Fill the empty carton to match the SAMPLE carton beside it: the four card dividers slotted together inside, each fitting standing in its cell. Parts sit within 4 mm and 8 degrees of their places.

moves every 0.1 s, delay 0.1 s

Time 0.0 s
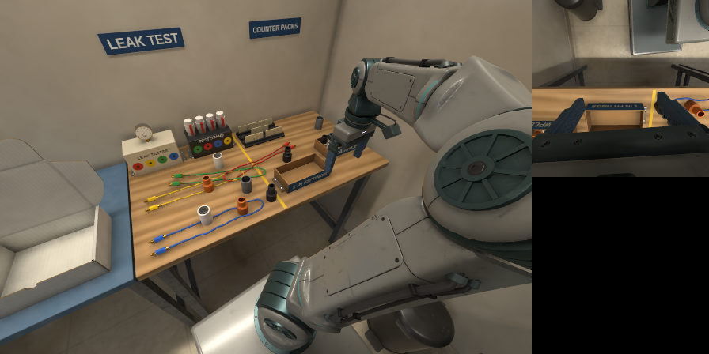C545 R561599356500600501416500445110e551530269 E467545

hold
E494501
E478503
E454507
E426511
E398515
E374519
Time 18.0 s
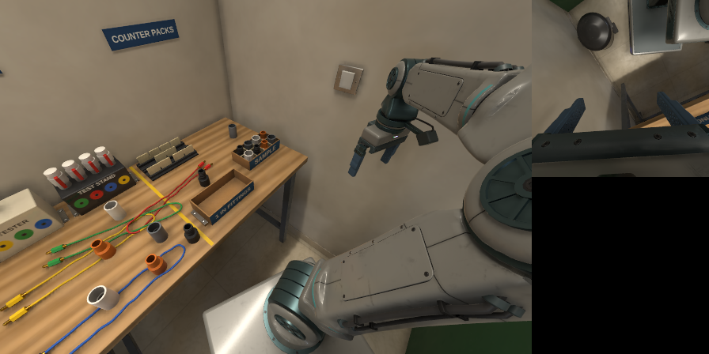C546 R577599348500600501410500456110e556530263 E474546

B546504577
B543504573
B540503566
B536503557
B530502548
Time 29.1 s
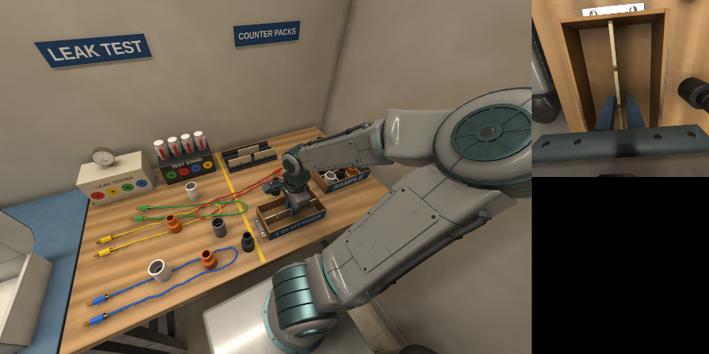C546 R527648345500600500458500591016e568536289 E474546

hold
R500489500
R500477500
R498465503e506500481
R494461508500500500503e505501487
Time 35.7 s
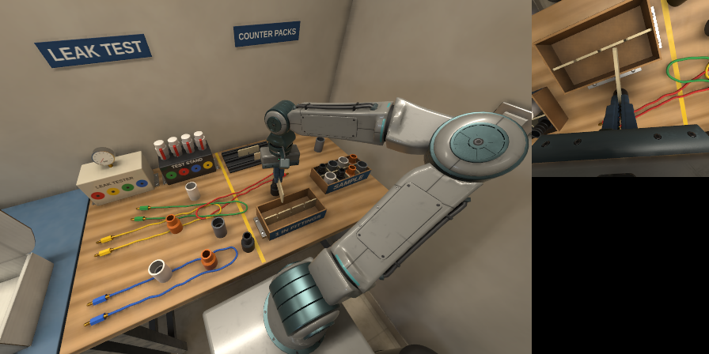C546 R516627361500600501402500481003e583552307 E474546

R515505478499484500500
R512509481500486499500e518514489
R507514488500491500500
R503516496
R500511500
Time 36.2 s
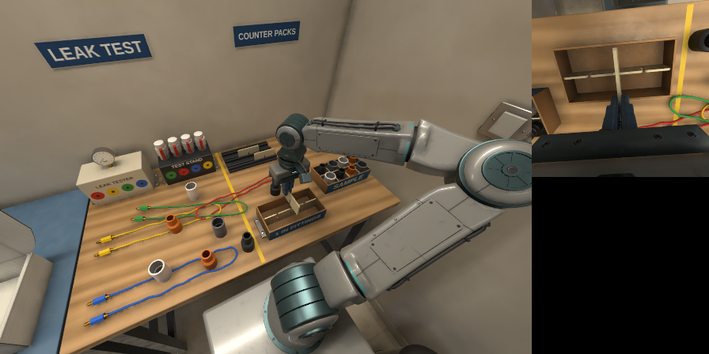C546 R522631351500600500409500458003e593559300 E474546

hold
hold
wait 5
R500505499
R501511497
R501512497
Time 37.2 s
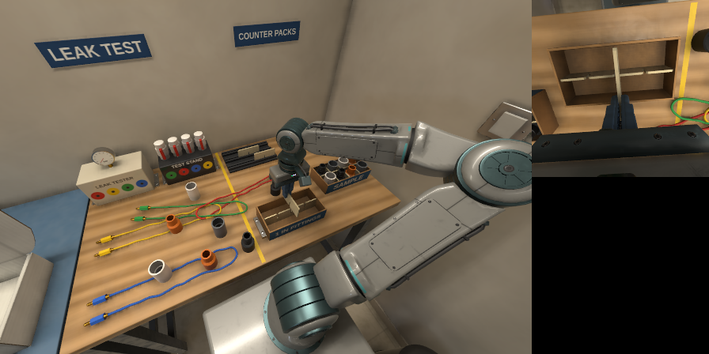C546 R522634351500600500409500458003e593559301 E474546

R501511499
R502510501e502505504
R504509502e503506503
R504508501e502504502
R502509501e501503503
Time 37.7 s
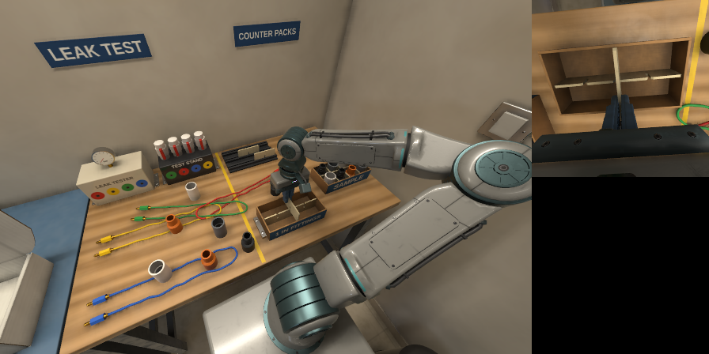C546 R523639351500600500409500458003e594561302 E474546

R500512501e500503505
R500514500e500503505
R500514500e500503506
R500513499e500504506
R500509500
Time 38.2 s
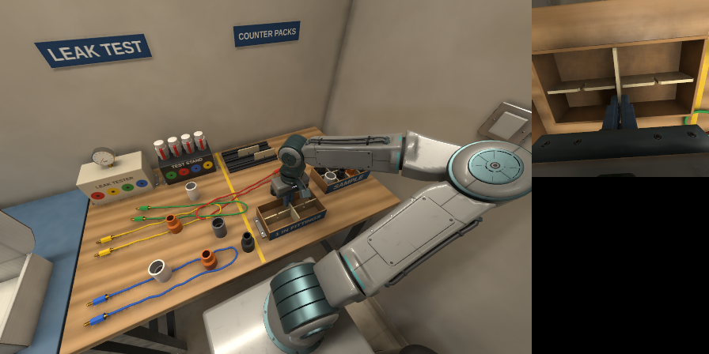C546 R524646351500600500409500458003e594563304 E474546

R500504500500500500513
hold
hold
hold
hold
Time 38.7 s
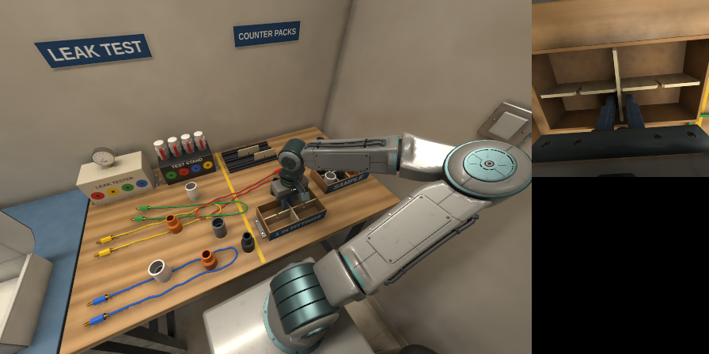C546 R524649351500600500409500458016e594564306 E474546

hold
R500489500
R500476501
R499464504500498500500e498493491
R496459508500495500500e497495497
R493468517500489500500e495500510
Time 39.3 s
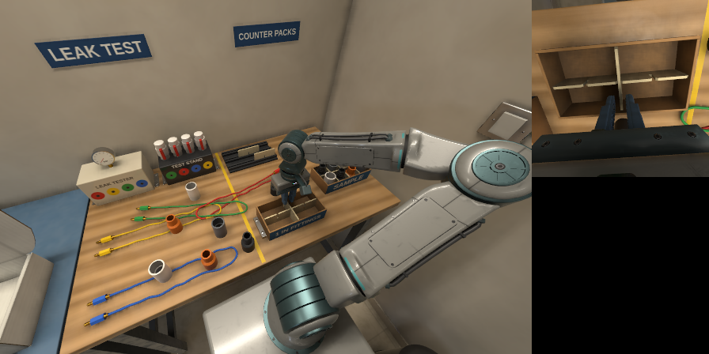C546 R524640352500600500410500457016e594561303 E474546

R490482524500484500503e493505523
R489493528499482500500e492509530
R489498529500482500500e491510530
R489499528500481500500e491511529
R489499528500481500500e491511528
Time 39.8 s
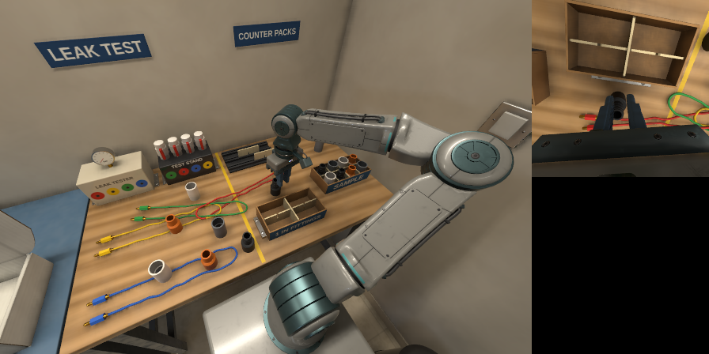C546 R519630364500600500424500435019e590564313 E474546

R489500528501482500500e490512528
R489500528501482500503e489512527
R489499528501482500500e488512526
R489499528500482500500e487512525
R489500528500482500500e486512524
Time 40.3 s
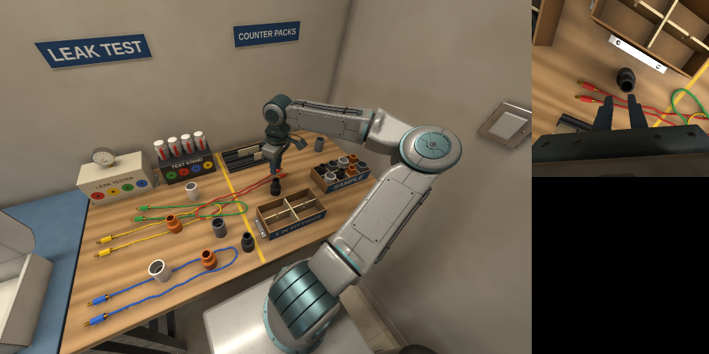C546 R513630379500600500450500413022e585570328 E474546

R489500528501482500500e485512523
R490499528501482500500
R489498528500482500503
R489499529500482500500
R489500528501482500504
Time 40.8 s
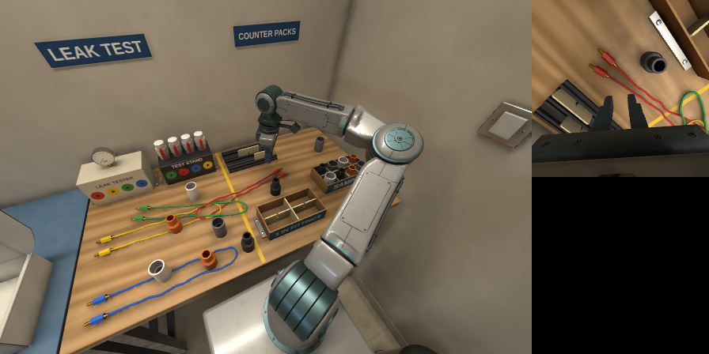C546 R508629394500600499482499402022e577576340 E474546

R489499528501481500500
R489499528501481500500
R489500528500482500500e477502515
R490500527500483500500e476499513
R490499525501484500503
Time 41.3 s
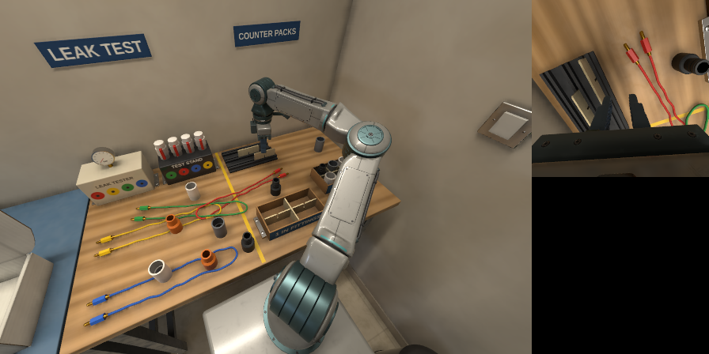C546 R502630408500600499516499401026e566580349 E474546

R491499522501486500500
R494499516501489500500
R496500511501493500500
R498500505
R499500502500499500500
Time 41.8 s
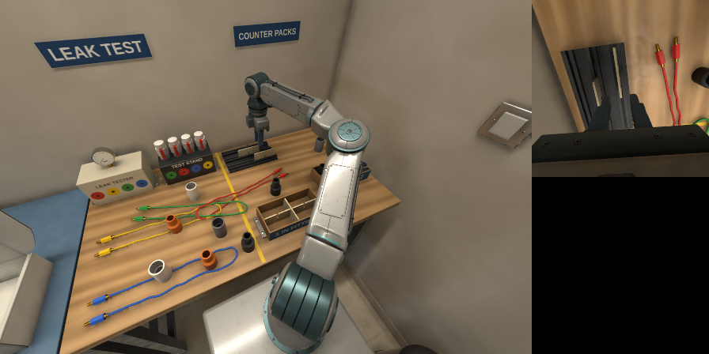C546 R498629419500600500538500407029e557582355 E474546

hold
hold
R501512499500499500500
R501524498500498500500e506505500
R501533498500497500500e506503499
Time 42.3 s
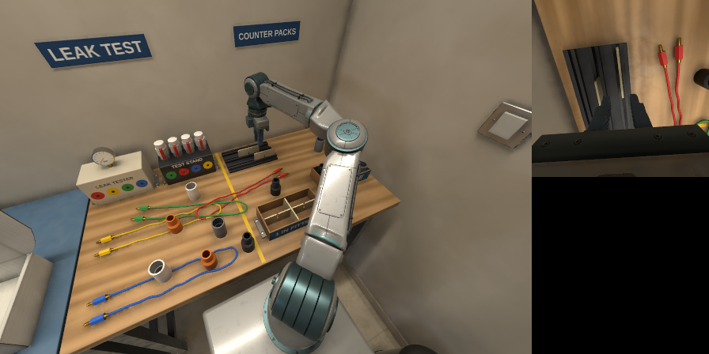C546 R498631419500600500539500408029e557583355 E474546

R501534498
R501529499
R501521500
R500510500
R500503500
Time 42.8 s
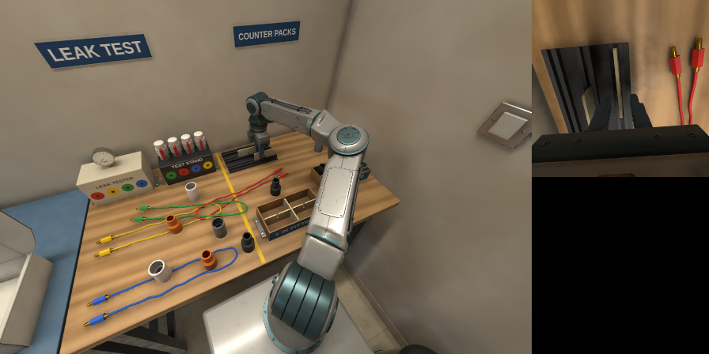C546 R499647418500600500541500409029e560587355 E474546

R500500500
hold
R500500500500500500471
hold
hold
hold
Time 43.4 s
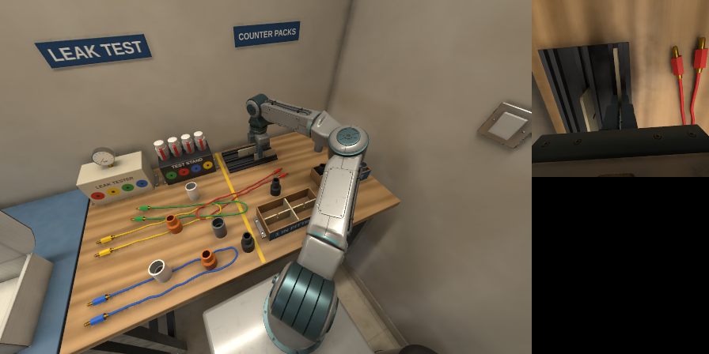C546 R499647418500600500541500409003e560587355 E474546

R500498500
R500488500
R500476498
R501464492500504500500
R503458486500509500500
R504465478500514500500
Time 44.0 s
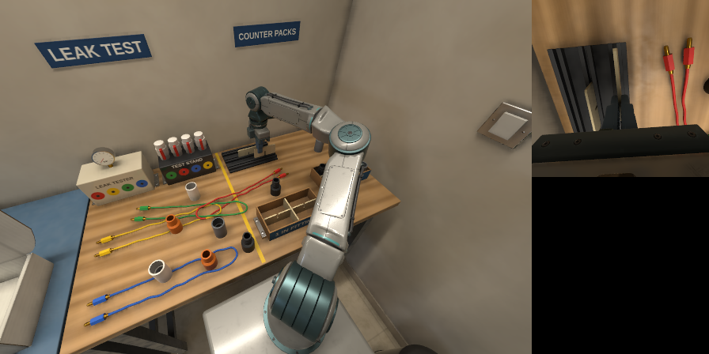C546 R499639417500600500539500408003e560582353 E474546

R505477472500517500500
R506488470499518500500
R506494469499519500500
R505499470499519500500
R506500470500519500500e515488481
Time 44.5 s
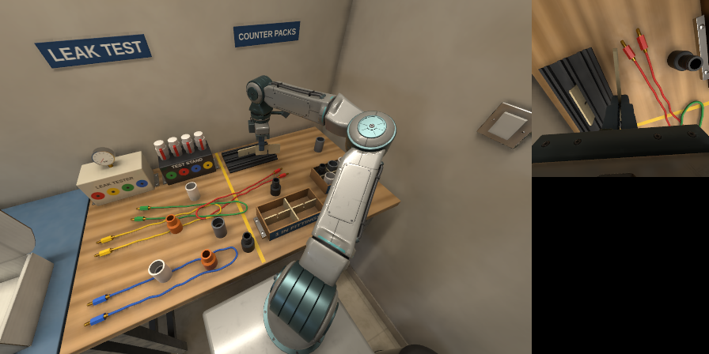C546 R501627403500600500510500401003e566571344 E474546

R506500470500519500500
R506500470499519500500
R506500469499518500500
R506501470499518500500
R506500470500519500500
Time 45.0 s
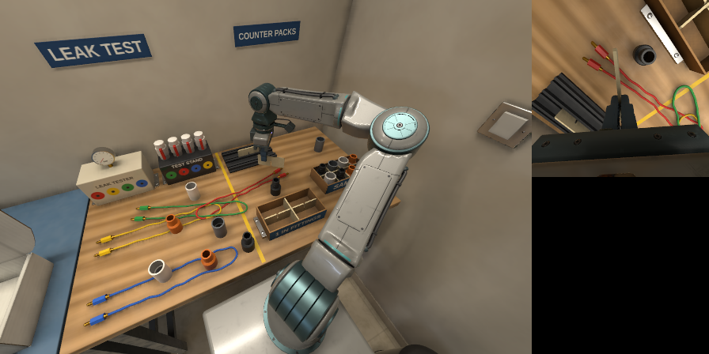C546 R504627387500600500476500403003e573563333 E474546

R505500470500519500500
R506500470500519500500e507486475
R506500470499518500500
R506500470499518500500
R506500470500519500500
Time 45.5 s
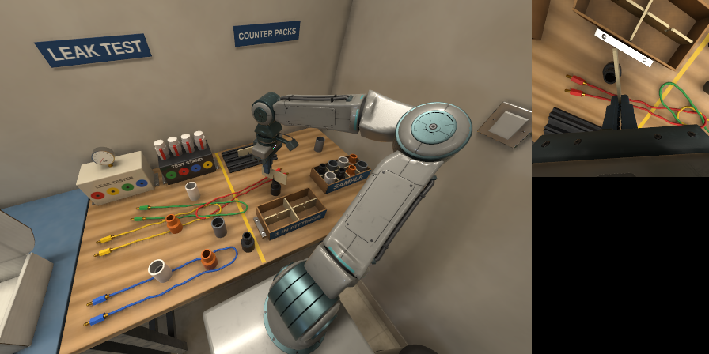C546 R507627372500600500444500417003e576554319 E474546

R505500470500519500500
R505500470499519500500e503487472
R506500470499519500500e503489472
R506501470500518500500e503489471
R505505473500516500500
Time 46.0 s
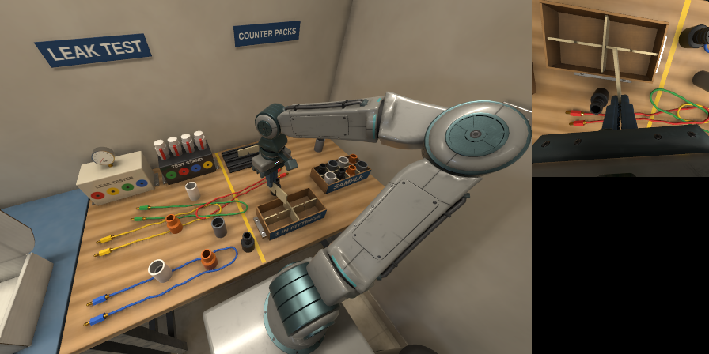C546 R510627356500600500419500441003e577546303 E474546

R504510478500514500500
R503514487499509500500
R501515495
R500510500
hold
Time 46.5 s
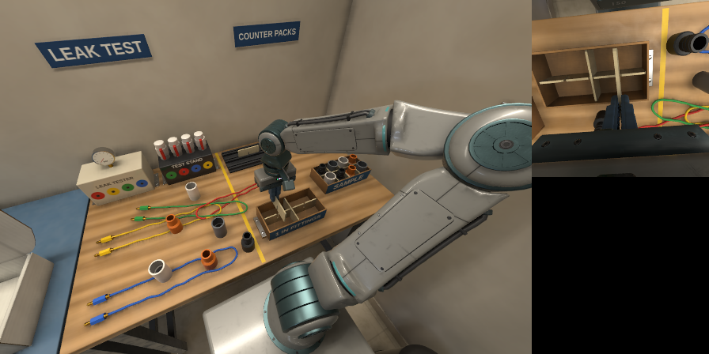C546 R512633346500600499409500459003e576543296 E474546

hold
R500500500
R500501500
R501508499
R501515499e501503505
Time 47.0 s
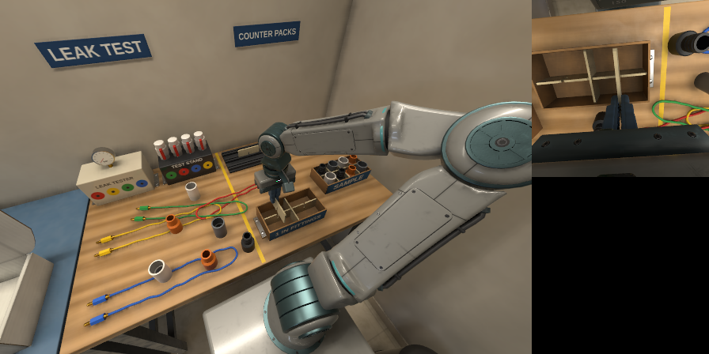C546 R512633346500600500409500458003e576543296 E474546

R500518499e500503507
R500518499e499501507
R500517500e497499507
R500517500e498499508
R500516500
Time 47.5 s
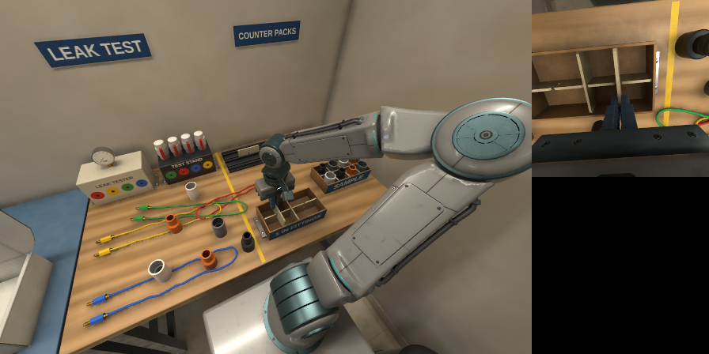C546 R512642346500600500409500458003e575543300 E474546

R500514500
R500509500
R500504500501500501513
hold
R500501500500500500500
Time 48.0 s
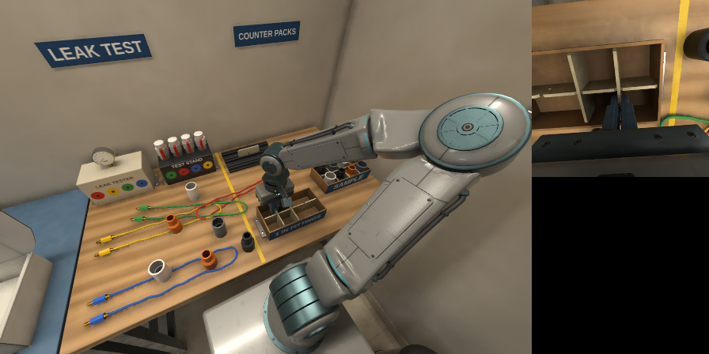C546 R512648346500600500409500458014e574543303 E474546

hold
hold
hold
hold
R500489500
